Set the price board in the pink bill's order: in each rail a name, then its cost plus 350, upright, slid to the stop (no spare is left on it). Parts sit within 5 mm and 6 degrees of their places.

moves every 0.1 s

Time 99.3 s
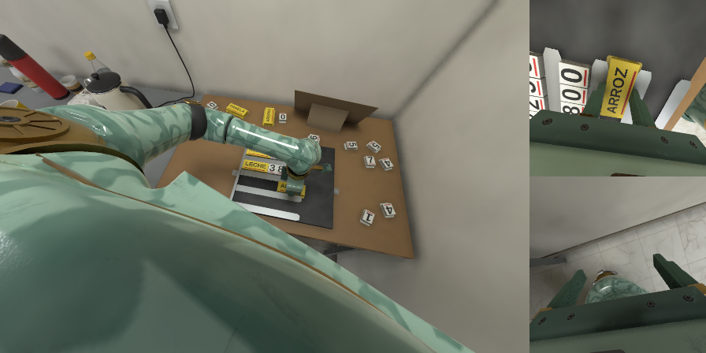C563 R565719196531592477468488406110e534607172 L518651316500600500480500402039e449584331 E532563

L485500503
hold
hold
hold
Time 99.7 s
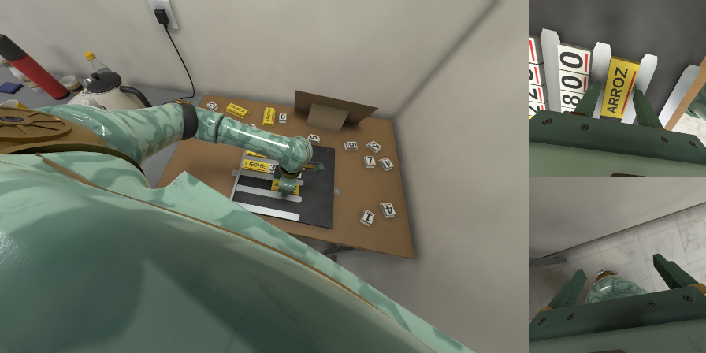C563 R565719196531592477468488406110e534607172 L514651317500600500479500402063e445584331 E532563

hold
L500498500
L500490500
L497483500500498500500
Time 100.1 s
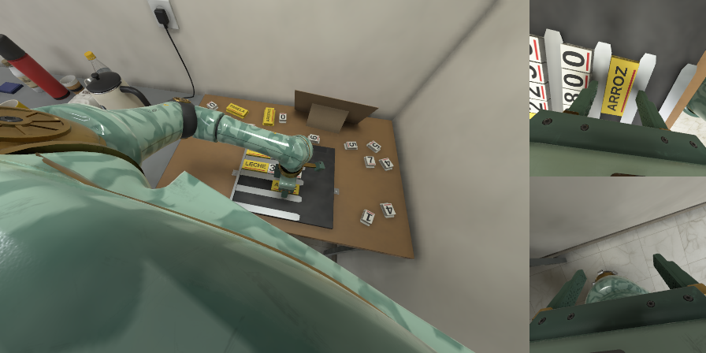C563 R565719196531592477468488406110e534607172 L514650317500600500479500402063e445583332 E532563

L483487499500493500500
L466496499500487500500
L449501498500480500500
L438501497499475500500
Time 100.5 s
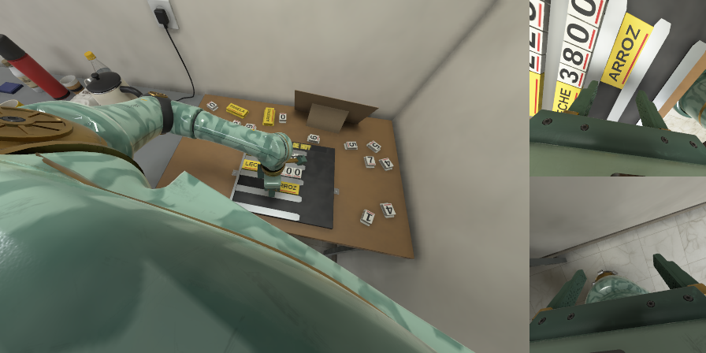C563 R565719196531592477468488406110e534607172 L501647317501600500497500400063e432580333 E532563

L430501497499473501500
L427500497499471501500
L425500496499470501500
L425501496500471500500
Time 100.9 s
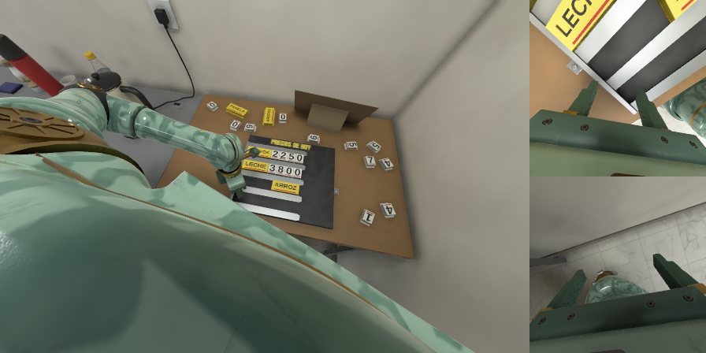C563 R565719196531592477468488406110e534607172 L467647315500600500543500410063e403570326 E532563

L425501497500471500500
L425500497499471501500
L426500497499471501500
L427500497500471501500
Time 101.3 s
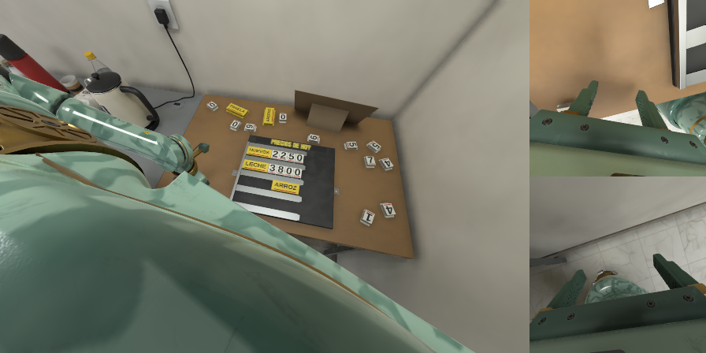C563 R565719196531592477468488406110e534607172 L436647314500600500577500436063e383548314 E532563

L431500497500473500500
L439500497500476500500
L452505497500481500500
L466509498499487500500
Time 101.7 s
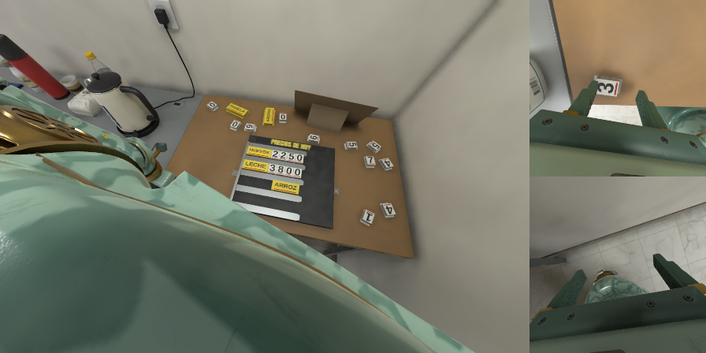C563 R565719196531592477468488406110e534607172 L412648312501600500593500464063e377531307 E532563

L482507499499493501500
L494502500
hold
hold
hold
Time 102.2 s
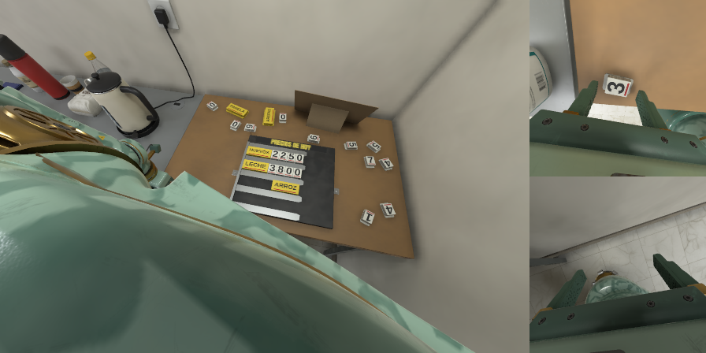C563 R565719196531592477468488406110e534607172 L409649313500600500595500468063e377531307 E532563

L500507499
L500513499
L500512500
L500507500500500500460
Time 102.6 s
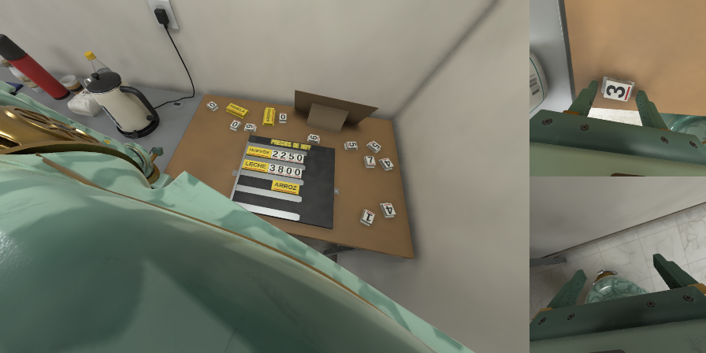C563 R565719196531592477468488406110e534607172 L409653312500600500595500468063e378534308 E532563

L500502500501500500460
L500500500501500500460
L500500500500500500490
L500498500500500500490
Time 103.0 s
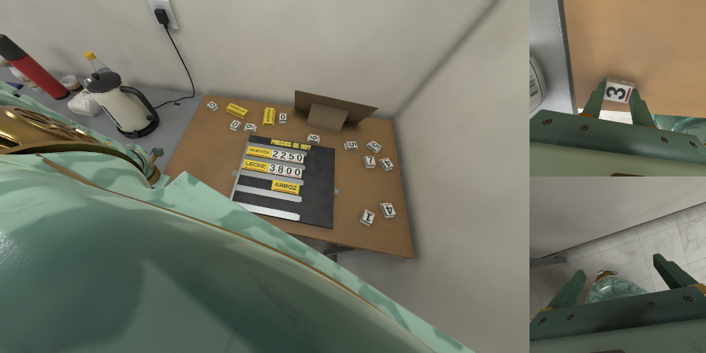C563 R565719196531592477468488406110e534607172 L409654312500600500595500468039e378535308 E532563

L500487500500500500490
L502476500500501500500
L515474500500505500500e497485492
L532479500500510500500
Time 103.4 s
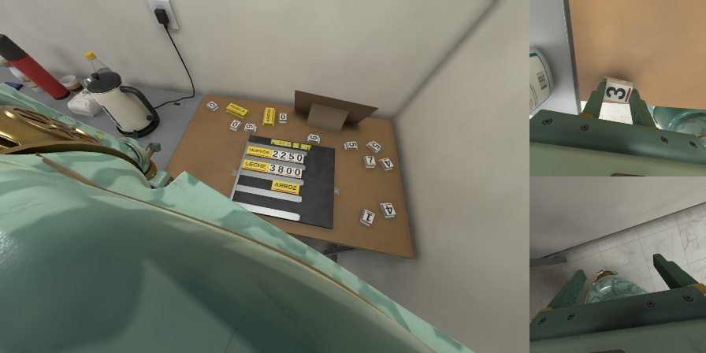C563 R565719196531592477468488406110e534608172 L410647312500600500594500466039e377529306 E532563

L548488500500515500500
L558496499500519500500
L565500500500521499500
L569500500500522499500
